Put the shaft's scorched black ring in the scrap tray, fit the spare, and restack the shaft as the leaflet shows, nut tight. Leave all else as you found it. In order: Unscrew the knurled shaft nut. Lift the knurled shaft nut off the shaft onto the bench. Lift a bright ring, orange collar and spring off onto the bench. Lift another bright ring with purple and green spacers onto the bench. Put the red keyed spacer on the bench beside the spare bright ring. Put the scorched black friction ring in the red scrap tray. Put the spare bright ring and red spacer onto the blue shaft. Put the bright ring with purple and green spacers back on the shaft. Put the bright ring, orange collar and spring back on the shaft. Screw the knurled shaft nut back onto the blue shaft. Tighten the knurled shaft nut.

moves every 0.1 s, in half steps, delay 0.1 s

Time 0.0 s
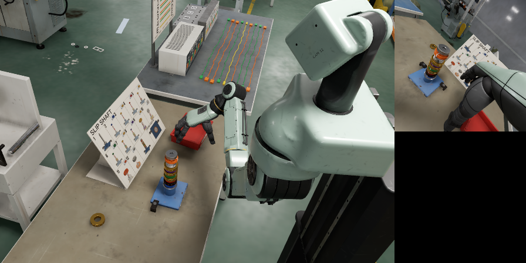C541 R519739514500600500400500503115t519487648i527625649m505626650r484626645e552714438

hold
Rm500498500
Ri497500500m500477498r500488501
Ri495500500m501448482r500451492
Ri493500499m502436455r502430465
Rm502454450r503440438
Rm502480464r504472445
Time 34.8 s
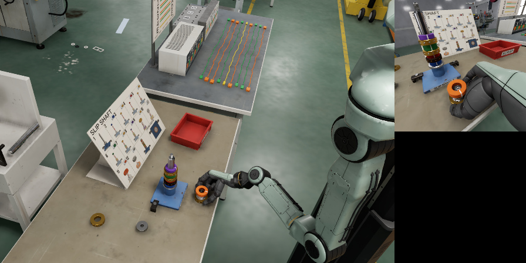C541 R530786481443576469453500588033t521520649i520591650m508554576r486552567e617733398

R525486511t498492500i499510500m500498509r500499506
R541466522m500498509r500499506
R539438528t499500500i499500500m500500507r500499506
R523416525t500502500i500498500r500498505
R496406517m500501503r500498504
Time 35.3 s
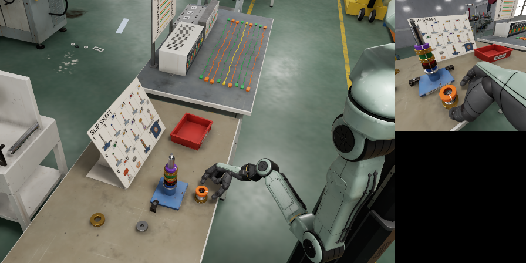C541 R537774487443576470453500588044t519513649i519600650m508552588r486549577e615733398

R468408512i501498500
R440420512i500499500
R421440511r500500501
R407466512
R399490510
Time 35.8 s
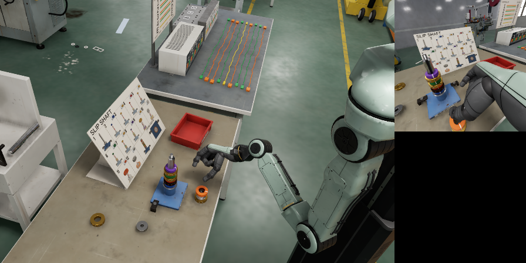C541 R521756490444577469453500588042t519514649i519598650m508553590r486548580e611734409

R400506496
R408514481
R427514474
R448512474
R473508485
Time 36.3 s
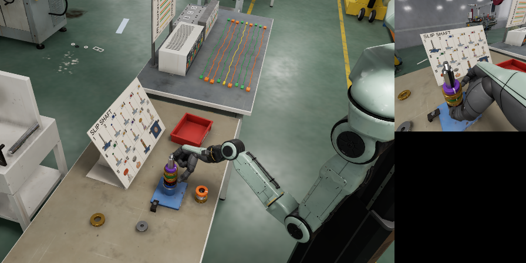C541 R498759485444577469452501588042t519514649i519598650m508553590r486548580e605733416

hold
hold
Rt500502500i500498500
Rt500505500i500495500
Rt500508500i500492500
Rt500511500i500490500
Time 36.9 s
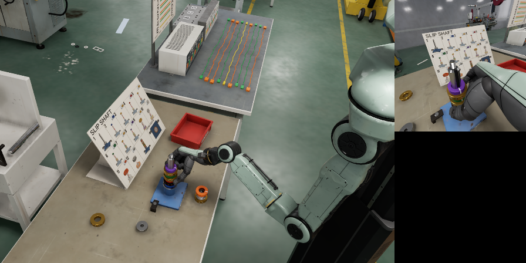C541 R497759485443576469453500588038t519517649i519595650m508553590r486548580e605733416

Rt500502500i500497500
Rt501504499i501494499m500500499r500500499
Rt501512498i502486498m500500496r500500496
R498498499t502521496i503479496
R500484497m500500496r500500496
R501464498t502522496i503478495m500500496r500500497
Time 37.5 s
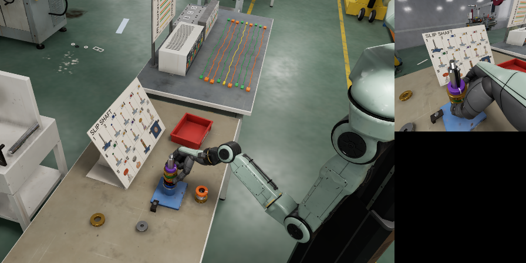C541 R497759485444577469453500588030t519522648i520590650m508553586r486548576e605733416

R500436500i503477495m500500496r500500497
R502414501m500500496r500501497
R502408501m500500496r500501497
R500408500500498500500
R500408500m500500497r500501497
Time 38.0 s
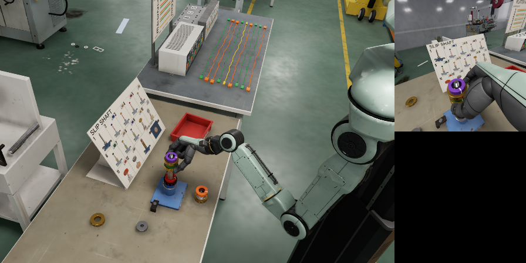C541 R497740485443576470453500588029t518523648i519589650m508553579r486549571e601732420

R505414504500500500500
R526436525500504500500m500501497r500501497
R548462549500508500500
R560494565500510500500
R563522568500512500500
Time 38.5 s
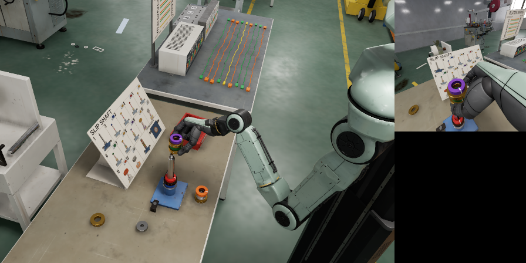C541 R502724490442577472456500590030t518522648i519589650m508554576r486551568e598731426

R555554556500514500500
R543576542500514500500
R534588532500514500500
R529592528500514500500
R527596524501514498500
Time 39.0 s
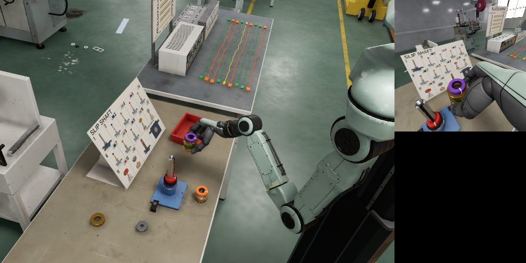C541 R516742506439576479468501595030t518522648i519589650m508554575r486551567e605733420

R526598522501514498500t504522496r500501500
R524598524500514500500
R526596522502514501500
R524596524503514500500
R523594522501514498500
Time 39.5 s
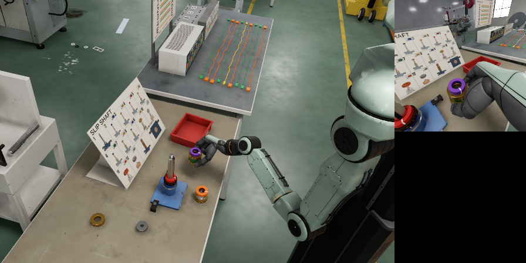C541 R523768513437576486479500598030t519522649i519589650m508554575r486552567e608733415

R517580514501510498500
R509562505
R504540501
R501522498
hold
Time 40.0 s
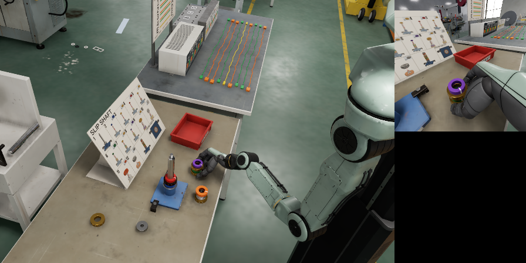C541 R526786516436576490484500599030t519522649i519589650m508554575r486552567e608733416

hold
hold
R498504499500502500500t501511498i501489498
Rt499500500i500499500
Rt500499500i500501500
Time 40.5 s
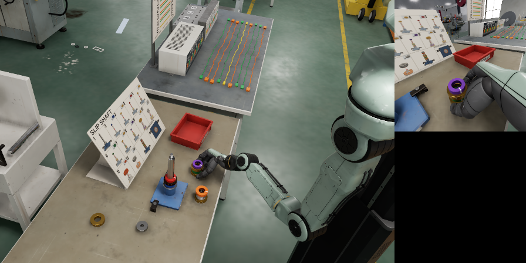C541 R526786516436576491485500599030t520522649i520589650m508554575r486552567e608733416

Ri500501500
Rt500499500i500501500
Ri500501500
Rt500495500i500505500m500500501r500500501
R504502498t499493500i500508500m500499506r500498505
R527488502t498493500m500498509r500497508
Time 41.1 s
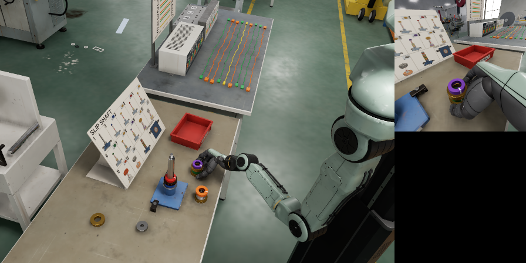C541 R526786516436576491485500599034t521519649i520592650m508554576r486552568e608733416

R549468508500498500500i500506500m500498509r500497508
R553440509500496500500t499500500i499500500m500500507r500499506
R544420507500492500500t500502500i500498500m500501505r500500504
R518410497500484500500i500497500r500500503
R489412485498480499500
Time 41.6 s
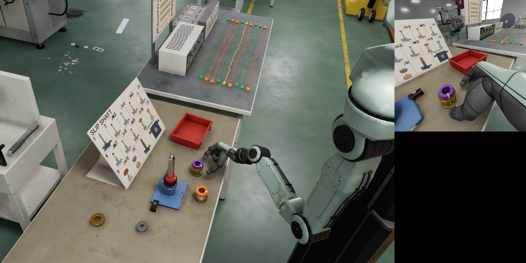C541 R537772517437576488481499598042t519514649i519598650m508552588r486548578e610733414

R458432466498478499500t500501500m500500501
R435458447500476500500
R426480433499478502500
R423492431499480502500
R421498432499482502500
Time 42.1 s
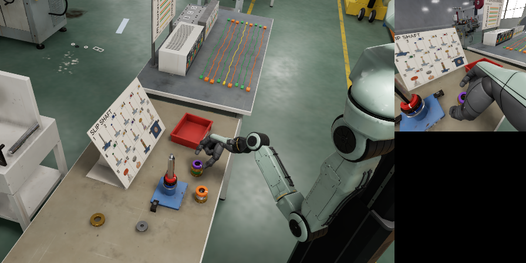C541 R523759504441577476462500593040t519515649i520597650m508552590r487548580e609733415

R421502435499484502500
R420508439499488502500
R421514448500492500500
R433514458
R450512470
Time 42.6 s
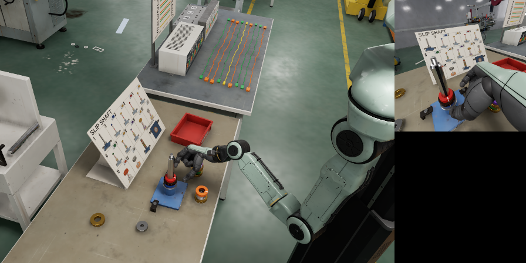C541 R503761488444577469452500588040t519515649i520597650m508552590r487548580e606733415

R472506484
R491502495
hold
hold
R499500502499500502500t500503500i500497500
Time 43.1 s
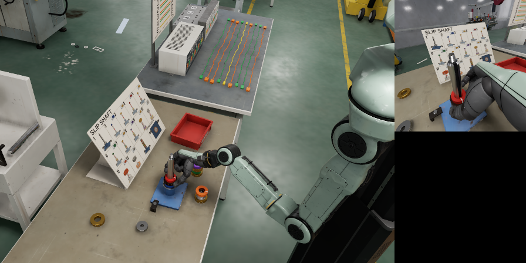C541 R498763485444577469452500588040t519515649i520597650m508552590r487548580e606733415

Rt500507500i500493500
Rt500510500i500490500
Rt500511500i500489500
Rt500510500i501489500
Rt500509500i500495500
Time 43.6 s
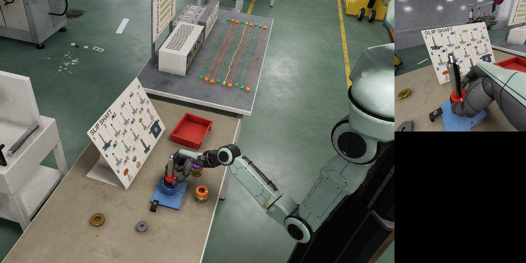C541 R497763485443576469452500588024t519526649i520587650m508552589r487548580e606733415

Rt501504499i501493499m500500499r500500499
Rt502512496i502485496m500500496r500500497
Rt502519495i503478494r500500496
R500496500m500500496
R500480500t502522495i503479495m500500496r500500496
R500460500m500500496
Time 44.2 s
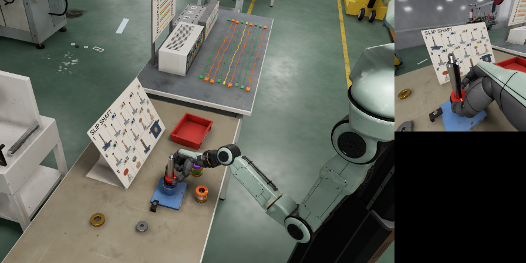C541 R497762485443576469452500588022t520527648i520584650m508553585r487548576e606733415

R501434498m500500496r500500497
R500414500m500500496r500501497
R500406500
R500406500t501521495i503478494m500500497r500501497
R500406500
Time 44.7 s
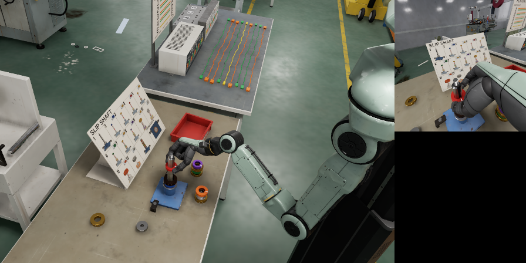C541 R497744485443576469453500588022t520527648i520584650m508553579r486549571e603733419

R494408498m500501498r500501498
R472420486
R447440473
R428472461m500501499r500502499
R419504459
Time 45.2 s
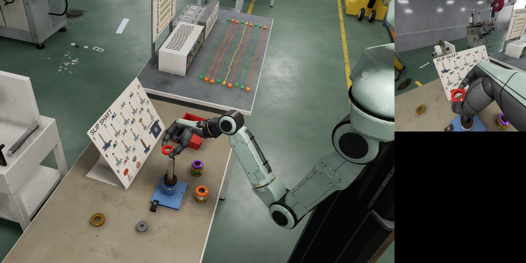C541 R490720481443576469452500588022t519527648i520584650m508554576r486550568e591730427

R423534460
R431558464
R438572468
R442578469
R444578470
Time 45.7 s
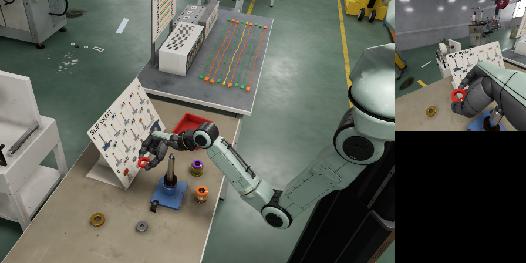C541 R471731471444577469452501588023t519527648i520584650m508554576r486552568e587729425

R445580471
R445580471
R445580471
R444578470
R444578470
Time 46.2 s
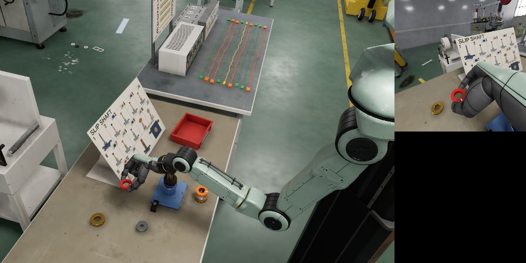C541 R454755462444577468452501588023t519527648i520584650m508554576r486552568e581728422

R445578471
R447576473
R454566476
R468550483
R484526491
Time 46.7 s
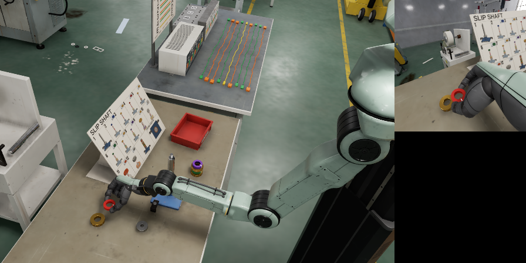C541 R441773455444576468452501588023t519527648i520584650m508554576r486552568e572725422

hold
hold
hold
R500502500
hold
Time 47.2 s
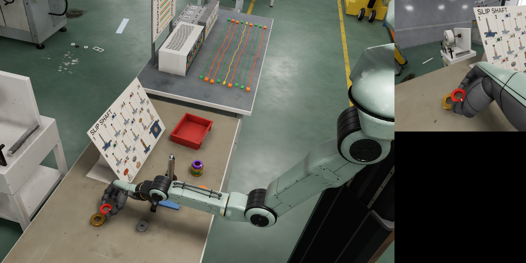C541 R439776454443576469452500588023t519527648i520584650m508554576r486552568e570724422

R488504495500494500500
R469508484502484501500
R462516480502482501500
R465526483500484500500
R478530489500490500500
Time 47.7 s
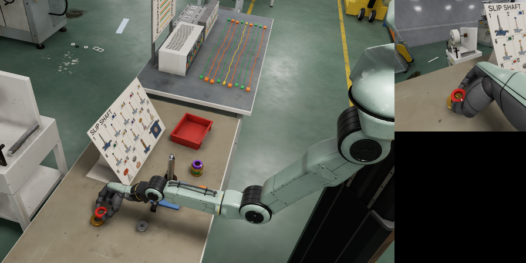C541 R433778451446576464445500583023t519527648i520584650m508554576r486552568e565721423

R493524496500496500500
R501514498
hold
hold
hold
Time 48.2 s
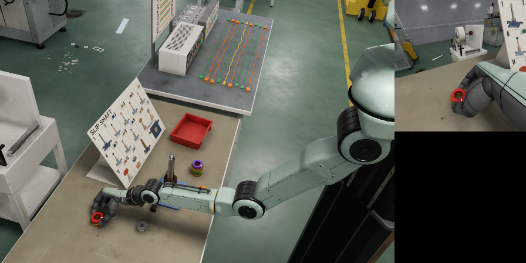C541 R431784449448576462441500580023t519527648i520584650m508554576r486552568e560719425

Rt501511498i502489498
Rt500501500i500500501
Rt500499500i500501500
hold
Rt500499500i500500499
Rt500499500i500501500
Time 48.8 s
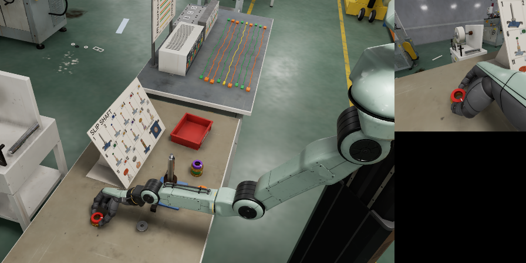C541 R431784449448576462441500580026t519525649i520586650m508554576r486552568e560719425

Rt500495500i500505500m500500501r500500501
R503498503t500491500i500510500m500499506r500498505
R523482517t500489500i500512500m500499507r500499506
R545466528t500493500i500507500m500500507r500499506
R558458518501504496500t500497500m500500507r500499506
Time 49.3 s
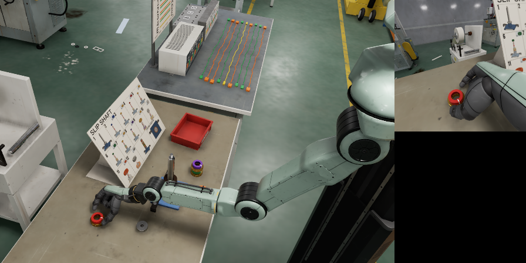C541 R435780453448577462441500581042t519514649i520598650m508553583r486551574e566722425

R563456504502506494500m500499506r500498505
R563456491504510493500r500498504
R566456472505514488500m500499502
R568454458507516485500
R573450452507518485500r500500501
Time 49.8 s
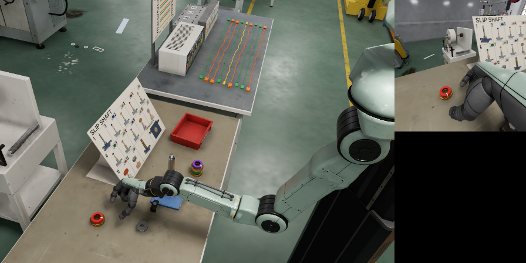C541 R454768449451583472450500587042t519514649i520598650m508552589r487548579e583729418

R580448450506518484500
R583448453507518482500
R586452461507516482500
R592466482505512485500
R596480509504506490500
